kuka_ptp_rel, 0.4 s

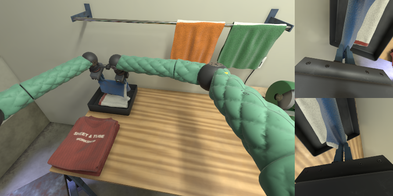R joints 82 6 -92 72 59 -79 -7, 936 165 986, 40 -6 -92, 89 -22 40, 6. L joints 66 45 -66 85 61 -73 -66, 970 329 986, 40 -6 -91, -89 22 -40, 8. Torso joints 766. Base. Head 0 41. Camera 152 6 1532, 75 0 -67, 0 -100 0

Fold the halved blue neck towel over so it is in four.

R: PTP_REL {A1 -0.66, A2 -4.47, A3 0.48, A4 -12.36, A5 0.39, A6 4.13, A7 -10.91}
R: GRIP(7.0)
L: PTP_REL {A1 0.61, A2 -4.39, A3 0.98, A4 -9.25, A5 -0.30, A6 2.30, A7 -0.71}
L: GRIP(4.2)
